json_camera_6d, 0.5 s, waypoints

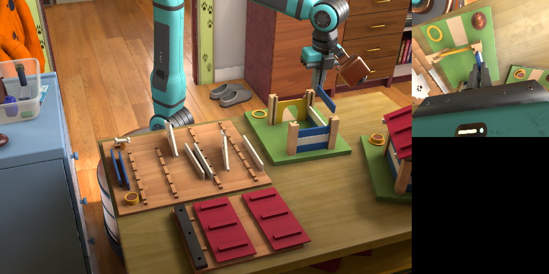R 329 -153 1431, 0 79 61, 97 -14 19, 5. Camera 839, -1 -83 -56
{"arm": {"position": [0.329, -0.153, 1.431], "rotation": [-0.240, -0.595, 0.767, 0.971, -0.145, 0.191], "gripper": 0.005}}

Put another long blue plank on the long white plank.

{"arm": {"position": [0.328, -0.143, 1.435], "rotation": [-0.240, -0.593, 0.768, 0.971, -0.145, 0.191], "gripper": 0.000}}
